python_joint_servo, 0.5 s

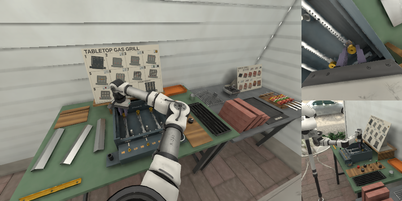R joints 47 90 -85 93 -89 95 -102, 787 -8 934, 0 0 -100, 53 85 0, 26. Torso joints 640. Base. Head -19 38. Camera 252 -28 1444, 75 -25 -62, -32 -95 0
arm.servo_j([0.820, 1.579, -1.484, 1.615, -1.559, 1.659, -1.783])
arm.gripper.move(0.026)
torso.move(0.640)
base.move(0.000, 0.000, 0.000)
head.move(-0.325, 0.664)

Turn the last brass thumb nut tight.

arm.servo_j([0.820, 1.579, -1.478, 1.614, -1.557, 1.665, -1.182])
arm.gripper.move(0.000)
torso.move(0.638)
